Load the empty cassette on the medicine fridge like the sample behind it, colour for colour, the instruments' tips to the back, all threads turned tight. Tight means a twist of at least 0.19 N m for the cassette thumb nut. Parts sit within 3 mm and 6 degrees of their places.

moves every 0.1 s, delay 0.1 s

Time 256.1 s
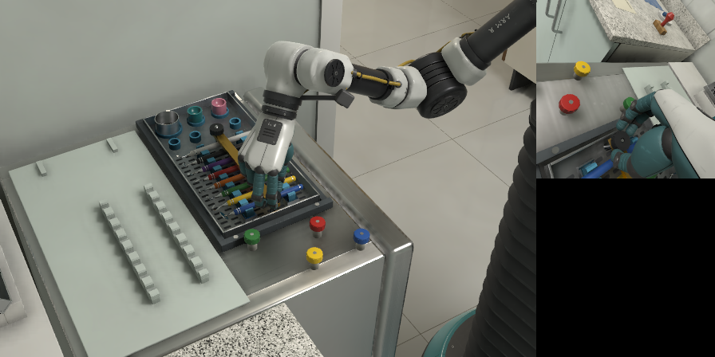C542 R498714476499600498481498402025t514527624i524566625m506567626r490542558l478541554e570692529

R501498500499448499500
R502498500499456500500t501499500i500495500m501494499r500498508l501498506
R502497499499471500500
R502497501500486500500i500495500m500495500
R502498501500497500500i500499500m500496500
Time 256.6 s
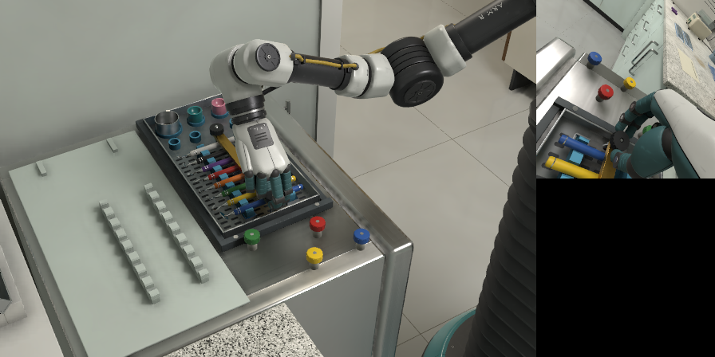C542 R498714476501600496543496410021t515526624i524563626m506562625r490540566l479539559e559679519

R502499501500511500500m500495500
R501499501501531500500t500503500i499497499m500499499
R501499501501546500500t501509498i499494498m500497498r500500498l500500498
R502498501500552500500t501515496i499492497m499494496r500500497
R502498500500553500500t502514496i499491497m499492496r500500497l501500497
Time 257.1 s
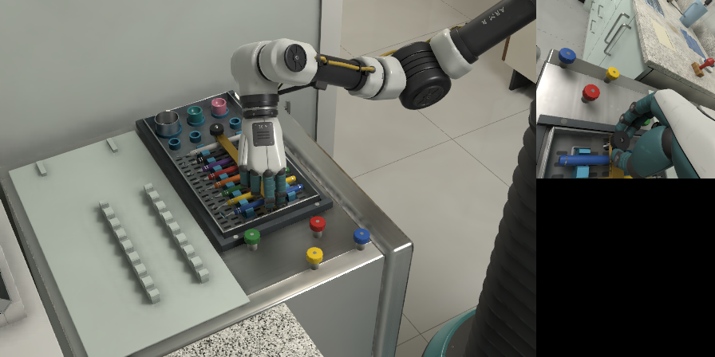C542 R498714477500600497489497401018t514528624i524561625m506561625r490540564l479539558e568690529

R502498499500554500500r500500497
R502498499500554501500r500500497l501501497
R501497499500552501500r500500497
R501497499500551501500r500500497l500500498
R501497499500553501500t503513497r500501497l500500498
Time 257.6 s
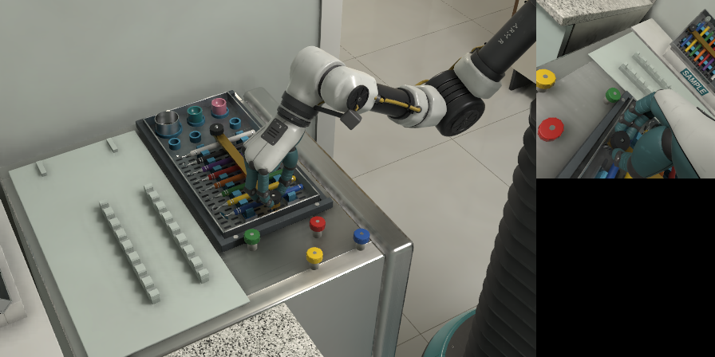C542 R498714477498600498413497451017t514528624i524561625m506560625r490540560l479540554e584702519

R501497499500554501500
R501497499501553501500m500493498r500501498l500501498
R501497499501554500500
R501497499501554500500
R501498498501554501500t504514496m500494497r500501499l500501499
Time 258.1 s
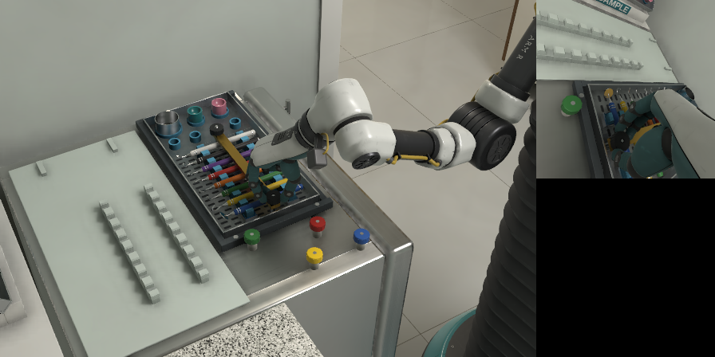C542 R498714477498600501410498544017t514528624i524560625m506560625r490541557l478541552e588699496

R501498498501553501500
R501497498500549501500
R501497499500534501500r499501499
R500497499501519501500
hold
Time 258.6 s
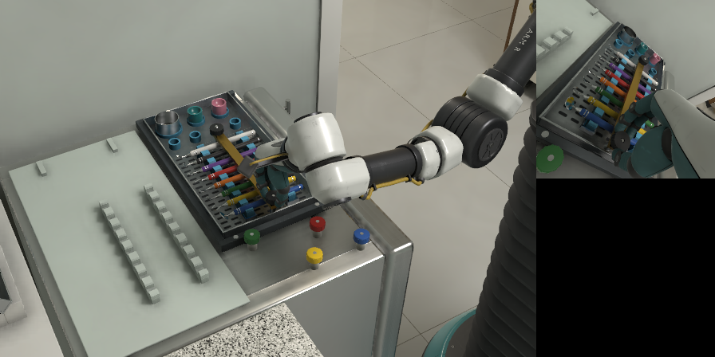C542 R498714477499600503459496591017t514528624i524560625m506560625r490542556l478542551e579687486

hold
R500497499499499500500t504513497i498493498r500501500
R500497498499494500500t502506499i499497499m500497499
R500497498500476501500t500499500i500501500m500501500r500499500
R501497498500457501500t500497500i501502500m500503500r500499500
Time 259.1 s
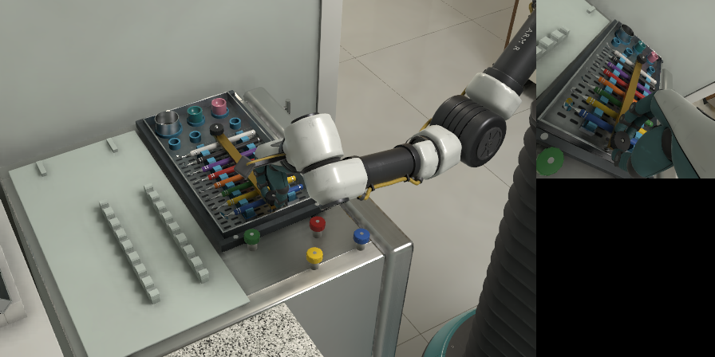C542 R498714477499600503448497585019t514527624i524562625m506561625r490543556l478542551e581690487

R501497499499447501500
R501498500500445501500i500501500
R501498500500446501500t500502500
R502498500500446500500t500502500
R502498500500447500500i500502500m500503500r500499502l500499501
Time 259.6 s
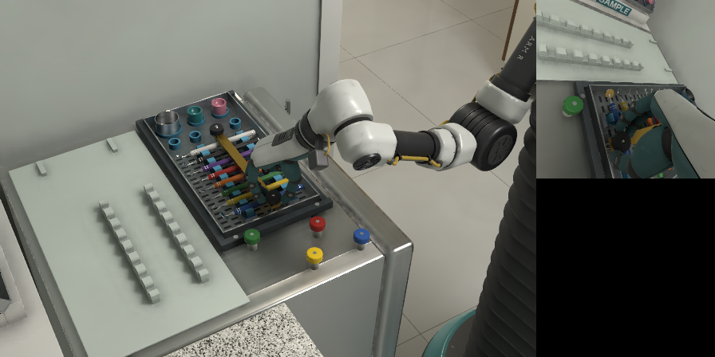C542 R498714476497600500400497505022t514526624i524564625m506563625r490542556l478542551e589702504

R501498500500447501500
R501498500500448500500m500502500l500500501
R502498500500448500500l501500501
R501498500499448500500
R501498501499447499500
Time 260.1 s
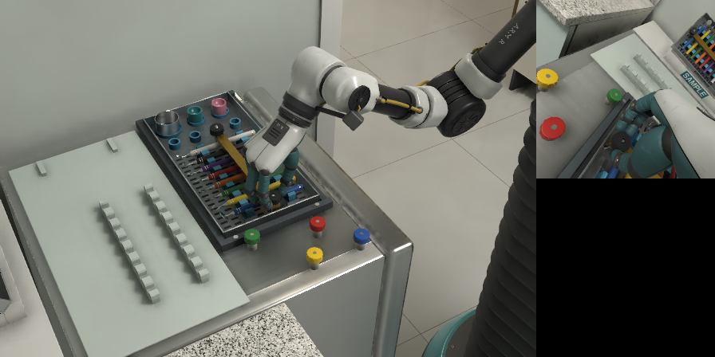C542 R498714476497600498438497421024t514526624i524565625m506566625r490541558l478541553e579699527

R501498501500446499500
R500497501500446499500
R500497500499448499500t500501500
R501497500499450499500t501501500i499499500m500499500r500500503l500499503
R502497500499460500500t501504500i499495500m500496500r500499508l500498507
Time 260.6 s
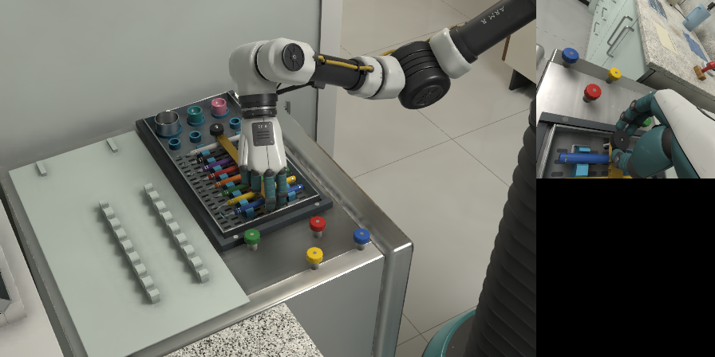C542 R498714477501600497529497404023t514527624i524565625m506566625r490541559l478540553e561683522

R502496500500474500500m500496500
R502497500501489500500t500499500i500495500m500495500
R502498500500499500500i500500499m500495500
R501498500500514500500t500502500i500498500m501500500
R501499501501533500500t500510498i499496499m500499499r500500499l501501499
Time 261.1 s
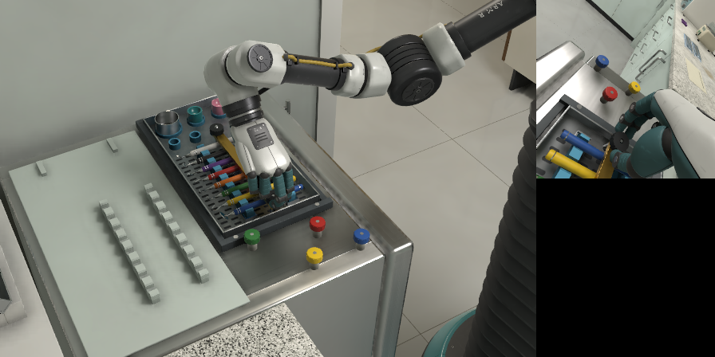C542 R498713476502600497543496410021t515526625i524562625m506561626r490540566l478539560e559679518

R502499501501546500500t501514497i499494499m500496498r500500497l501501497
R502498500500550501500t502515496i499492497m499493497
R502498499500552501500t503515496i499492497m499492496r500500497l501500497
R501498499500553500500t503515496i498492497m499491496r500500497
R501498499499553500500l501500498
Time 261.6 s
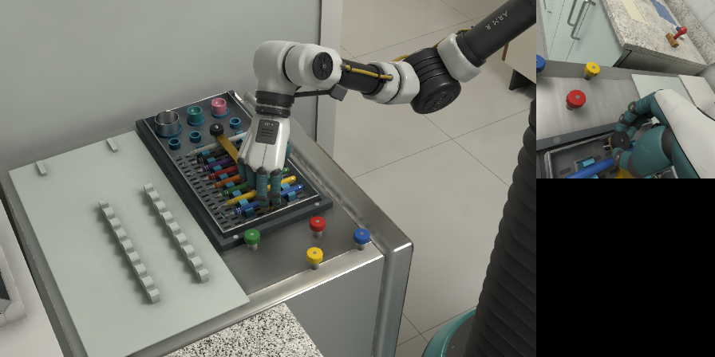C542 R498714477499600498457497410017t514529624i524561625m506562625r490540562l479539556e574695530

R501498499500552501500t504515496m500492497r500500497l500500498
R501498499501551501500m500493497l500500498
R501498499501551501500
R501498499501551500500r500501498l500501498
R501498499501552500500
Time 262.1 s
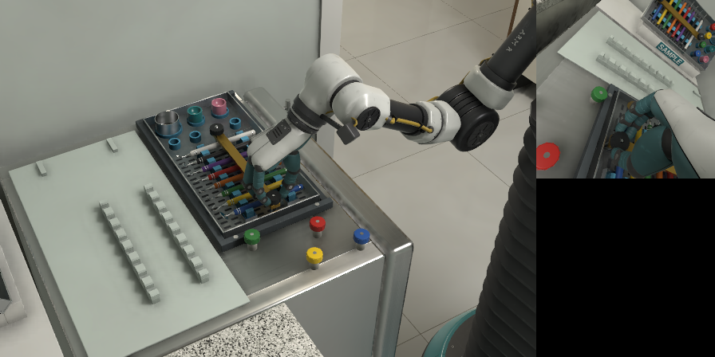C542 R498714477497600499402497481018t515529624i523561625m506561625r490540559l479540553e588703510

R501498499501552500500
R501498499501553500500r500501498l500501499
R501498499501553500500
R501498499501553500500
R501498499501548500500t503516495r499502499
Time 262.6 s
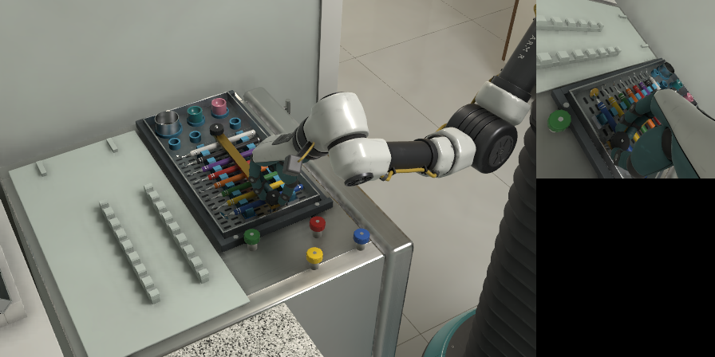C542 R498714477498600501428497570018t515528624i523561625m506561625r490541556l478541551e585695491

R501497499501533500500
R501497499501518500500
R501497499501507499500
hold
hold
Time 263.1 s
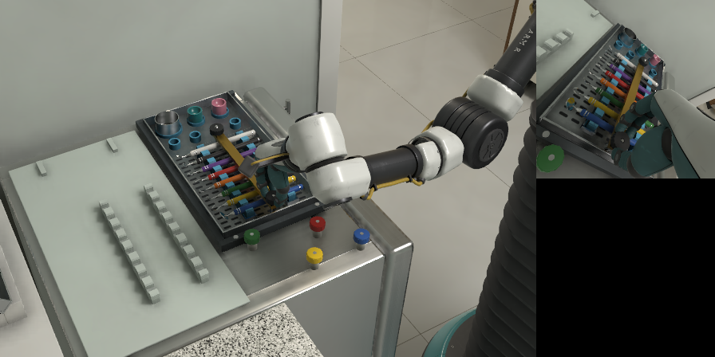C542 R498714477499600503454497589017t514529624i523561625m506562625r490543556l478541551e580688487

R501497499500498500500t502510498i499495499m500495498
R501497499500493500500t501502500i500499500m500499500
R501498499500476500500t500498500i500501500m500501500
R501498499500458500500t500498500i500503500m500503500
R502498500500449500500
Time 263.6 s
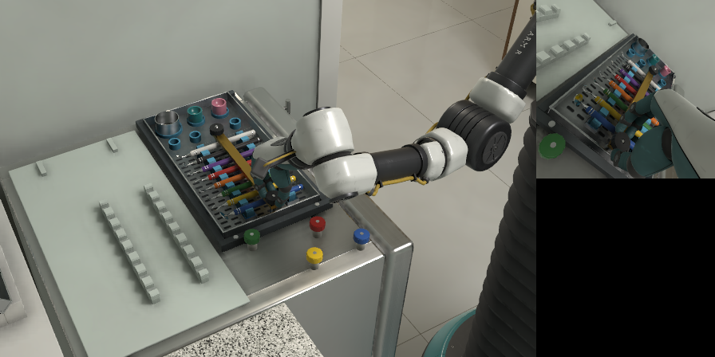C542 R498713476498600502428497569022t515526624i523563625m506564625r490543556l478541551e585694490

R502498500500447500500
R501499500500448501500t500501500i500502500m500501500r500499502l500500502
R501499500500448501500m500501500r500498504
R502499500500447500500r500499503l501498503
R502498500500448500500r500500503l501498503
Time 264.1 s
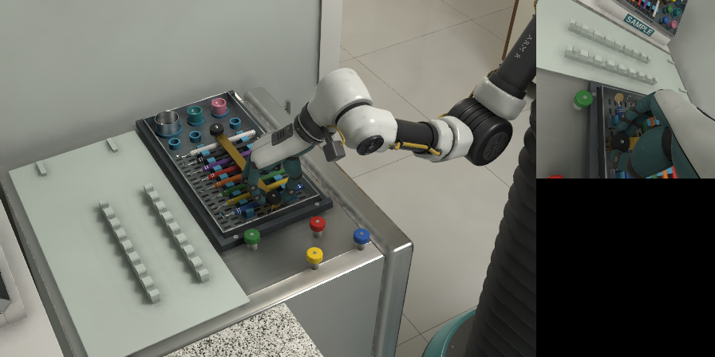C542 R498714476496600500402497479025t515526625i523566626m506566625r490541559l478541553e588703510

R501498500500449500500r500500502
R501499500500449499500
R501498500499448499500
R501498501499448499500r500500501
R501498501500448499500t499502499
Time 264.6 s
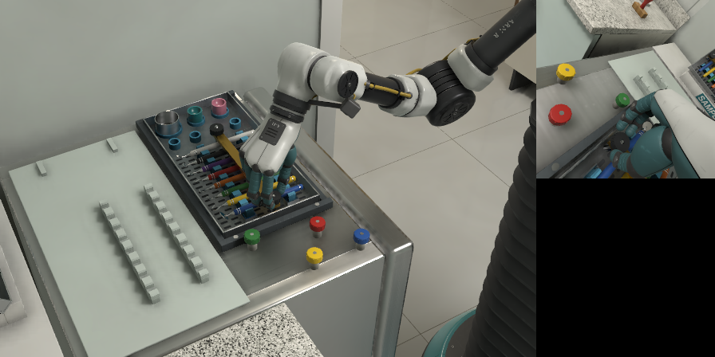C542 R498714476498600498459497409025t515526625i523566626m506566625r490541561l478539556e574695530

R501498501500447499500t500501500
R501498500499448499500
R501498500499450499500i500496500m500496500r500499504l500500504
R502497500500462500500t500499500i500495500m500495500
R502497500500477500500t500499500i500494500m500495500
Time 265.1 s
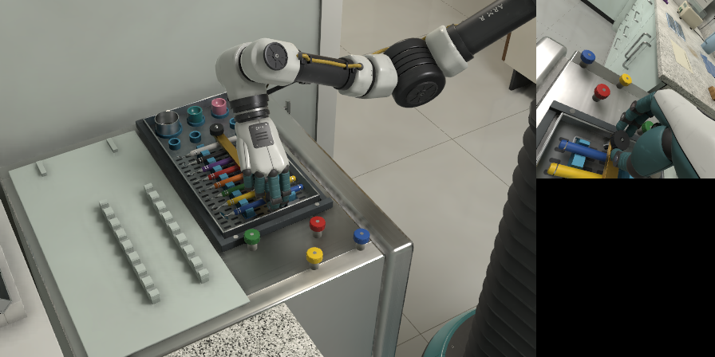C542 R498714476501600497543496410022t515527625i523564626m506563625r490540565l478539559e559679519

Ri500499500
R501498501500501500500t500508499i500497499m500499499l501500500
R501498501501518500500t501514497i499495498m500496498r500500497l501500498
R501498501501536500500t501518495i499492497m500494497
R502498500500547500500t501513496r500500497l501500497
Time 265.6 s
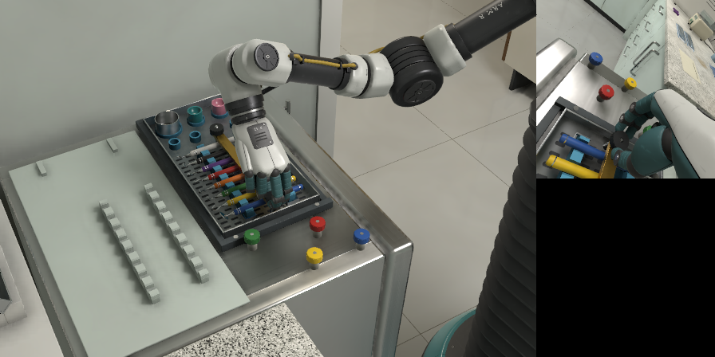C542 R498714477501600497526497404018t515529624i524562626m506562625r490540564l479539558e562683523

R502498500499551500500t502513496m500493497r500500497
R502498499500552501500t503514496i498491497l501500498
R502498499500553501500r500500497l500500498
R501498498500552500500l500500498
R501498498500552500500r500501497l500500498
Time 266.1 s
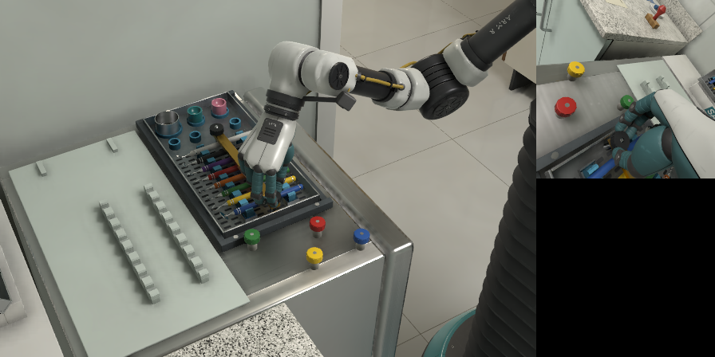C542 R498714477498600497438497422017t514529624i524562625m506562625r490540560l479539554e578698528

R501498499500551501500
R501498499501550501500t504514496r500501498l500501498
R501498499501551500500
R501497498501552500500
R501498498501553500500t504515496r500501499l500501499
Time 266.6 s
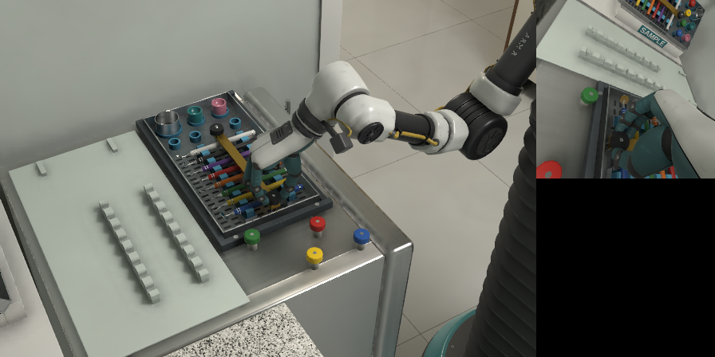C542 R498714477497600499400497503017t514529624i524561625m506561625r490541557l478540552e589703505

R500498498501553500500
R500497498501553499500
R500497498501553499500i499493498r499501499l500501499
R500497499501546500500
R501497499501530500500
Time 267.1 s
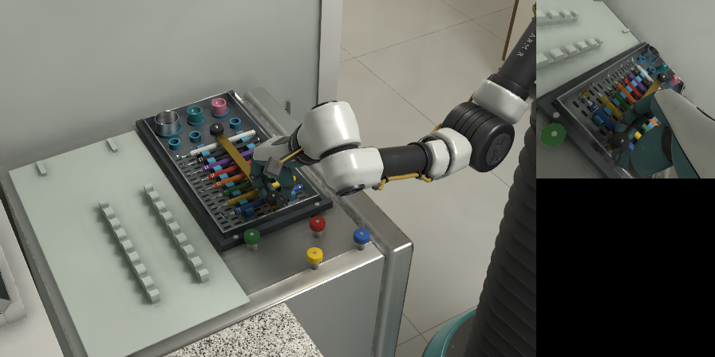C542 R498714477498600502442497582017t514529624i524561625m506561625r490542556l478542551e582691488

R501497499501516500500
hold
hold
Rt506516495r500501500
hold
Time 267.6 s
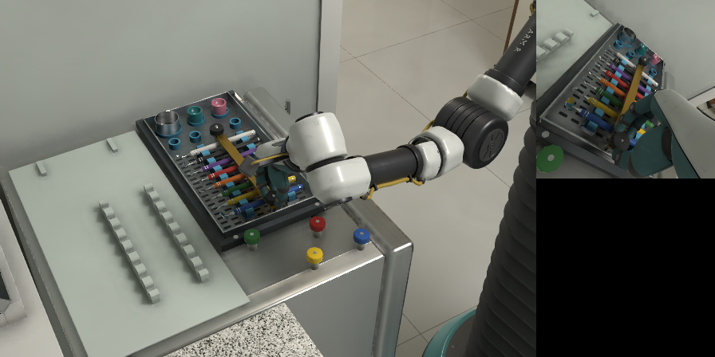C542 R498714477498600503454497589017t514529624i524561625m506561625r490543556l478542551e580689487

Rt503509498i499496499m500496499
R500497499500497500500t500501500i500499500m500499500r500499500
R500497498500486500500t499498500i500502500m500502500
R501498498500468499500t500497500i500503500m500503500
R502498499501453499500
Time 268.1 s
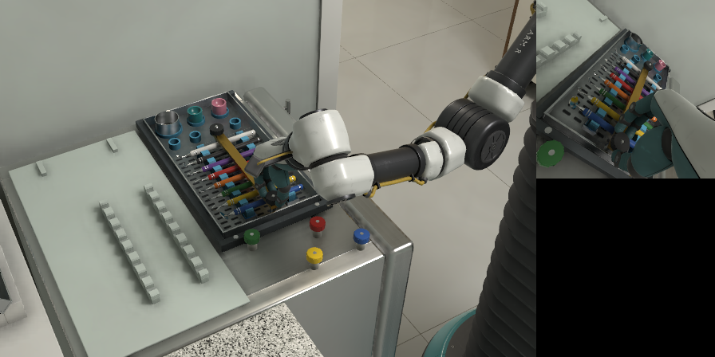C542 R498714477498600502436497577022t513526624i524563625m506563625r490542556l478542551e583692489

R502498500501447500500
R502498500500447501500
R502498500500447500500t501502500i500502500m500502500r500500503l500499501
R502498500500447500500r500499504l501498505
R501498499500448500500r500498507l501498504
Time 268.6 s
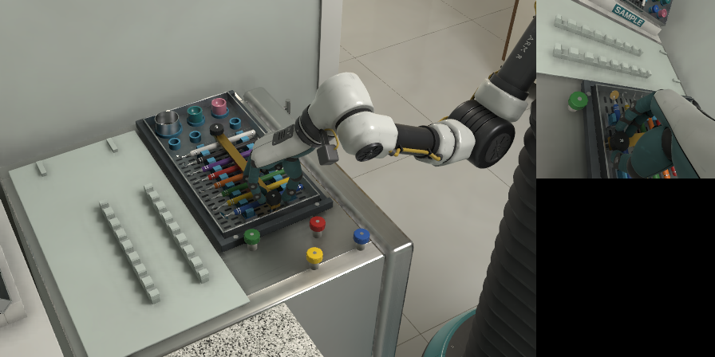C542 R498713477497600500400497491024t514526624i524565625m506566625r490542558l478541552e589703507

R501498499499448500500
R501498499499448500500r500500504l500500502
R502498500499450499500r500500502
R501498500500449499500t500501500l500500502
R501498501500448499500
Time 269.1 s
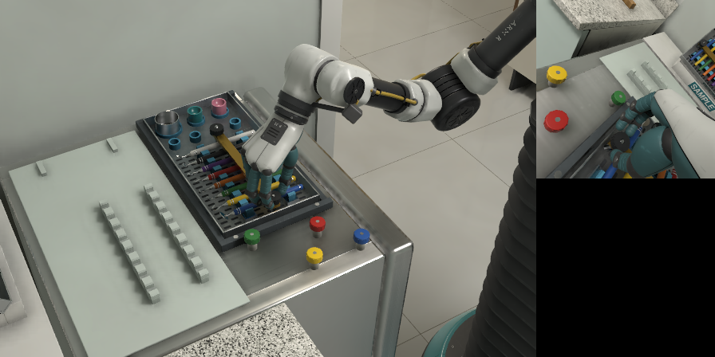C542 R498714476498600498449497414025t515526624i524566625m506566625r490540564l478540556e576697529

R500498500499448499500
R500498500499447499500l501500501
R501497500499448499500
R502496500500454500500i499495500m500495500r500500502l501499502
R502496499500468500500
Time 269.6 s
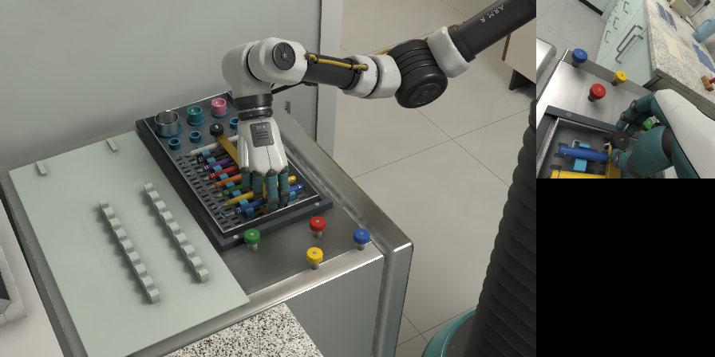C542 R498714476501600497537497407023t515527625i524565626m506565625r490540565l479540558e560681520

R502497500500483500500i500494500m500495500
R502498501500495500500i500500499m500495500
R502499501500508500500t500502500i500498500m500499500
R501499501501526500500t500508498i499496499m500497498r500500499
R501499501501541500500t501513497i499493498m500495497r500500497l500500498
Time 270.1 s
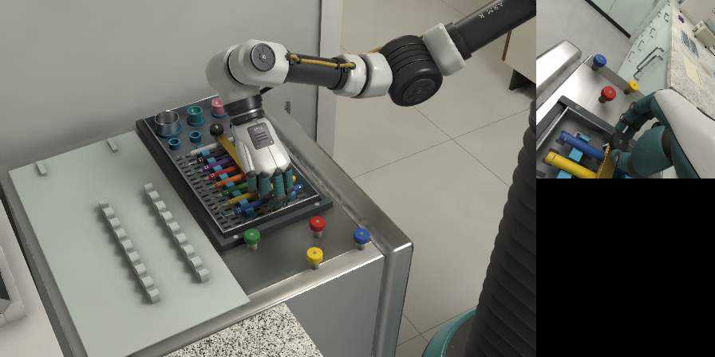C542 R498713476501600497536497407019t515528624i524562626m506561626r490540566l479539559e560681520

R502498500500549500500t502514496i498491497m500493497l501500497
R502498500500552500500t502514496i498491497m500493497r500500497
R501498499500553500500t503514496i498490497m500492496r500500497l501501497
R501498499500553501500r500500497
R502498499500552501500t503514496m500492497r500500497l500500498
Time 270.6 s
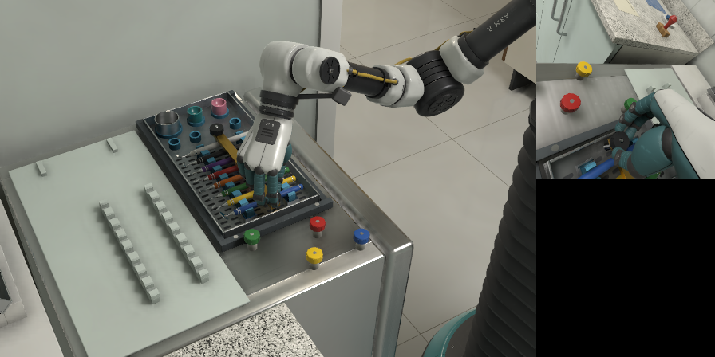C542 R498714477499600498447497415017t514529624i524561626m506560625r490540561l479540555e576697529

R502498499500551501500i498491497m500493497r500500497l500500498
R501498499500551501500
R501498499500551501500
R501498499501553500500t503515496r500501498l500501498
R501498499501553500500
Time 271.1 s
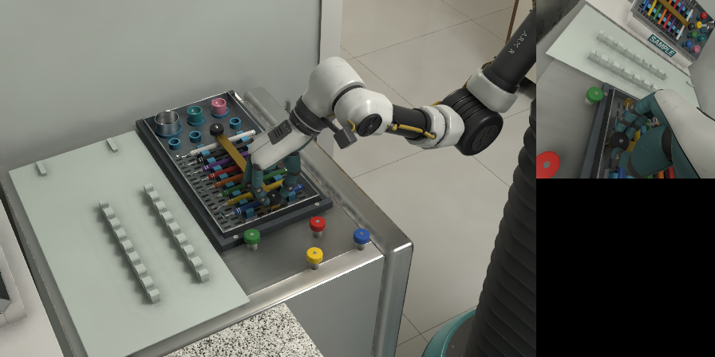C542 R498714477497600499400497492017t515529624i524561625m506560625r490540558l479540552e588703508

R501498499501553500500
R501498499501553500500t504515496r499501499l500501499
R501498498501553500500
R501497498501552500500
R501497498501540500500r500502499
